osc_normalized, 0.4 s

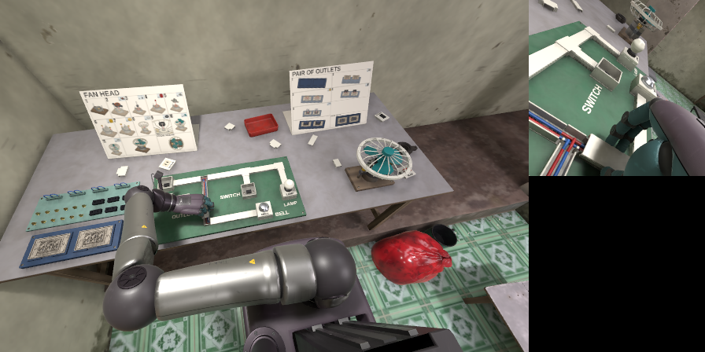R 388 303 862, 1 -21 -98, -2 -98 21, 21, tips 14 27 125, 24 63 125, 7 64 125, -11 43 56, -22 42 51. Base. Camera 10 143 1608, 54 -11 -83, -20 -98 0

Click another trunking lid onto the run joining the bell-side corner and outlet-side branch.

[0.000, -0.035, -0.020, 0.214, 0.005, 0.001, 0.87, 0.000, 0.000, 0.000, 0.000, 0.000, 0.000, 0.000, 0.000, 0.000, 0.000, 0.000, 0.000, 0.000, 0.000, 0.000, 0.000, 0.000, 0.000]
